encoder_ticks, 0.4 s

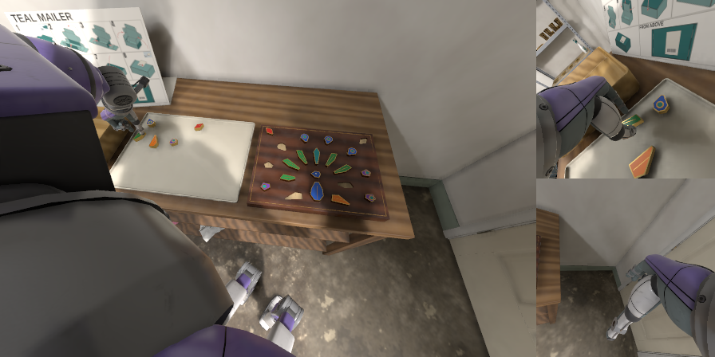R joints 120 93 -67 130 -100 84 -134, 401 -359 342, 1 0 -100, 99 -17 1, 96, tips 15 -12 123, 21 106 124, 4 106 125, -13 107 122. L joints 88 102 -104 93 52 -61 122, 209 682 44, -1 0 -100, 33 -94 0, 15, tips 15 -25 125, 15 -68 126, 7 -43 74, -10 -40 66. Torso joints 433. Base. Head 37 62. Camera 137 39 517, 38 29 -88, 61 -79 0
3408,3111,1281,3527,910,3009,522,96,15,-12,123,21,106,124,4,106,125,-13,107,122,3044,3213,860,3102,2644,1350,3439,15,15,-25,125,15,-68,126,7,-43,74,-10,-40,66,433,0,0,2048,2473,2751

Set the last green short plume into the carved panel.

3408,3111,1281,3527,910,3009,522,96,15,-12,123,21,106,124,4,106,125,-13,107,122,3041,3210,853,3098,2639,1361,3451,15,15,-25,125,15,-68,126,6,-43,74,-10,-40,66,433,0,0,2048,2472,2750
